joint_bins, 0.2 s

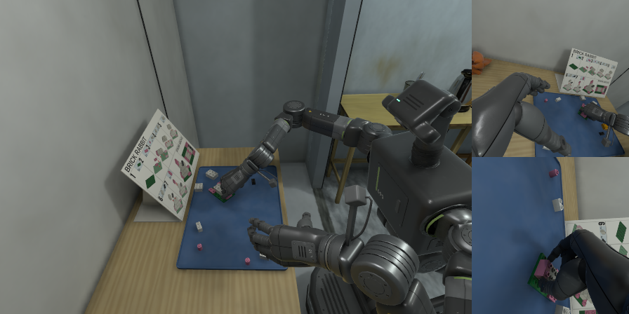R joints 101 49 -94 106 48 -61 20, 612 -215 34, 31 -39 -87, 78 63 0, 20, tips 14 22 124, 15 69 125, 7 45 63, -10 43 56, -22 42 51. L joints 87 54 -28 109 93 -77 75, 500 166 336, 0 -84 -54, -100 -3 4, 96, tips 15 12 123, 21 -106 124, 4 -106 125, -13 -107 122, -28 -104 102. Torso joints 164. Camera 597 504 789, -3 -78 -62, -99 8 -6

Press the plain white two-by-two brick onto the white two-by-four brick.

131 129 130 124 137 132 116 67 129 129 128 128 128 128 128 127 133 128 127 130 128 127 130 128 128 128 128 128 128 128 255 128 128 128 128 128 128 128 128 128 128 128 128 128 128 128 128
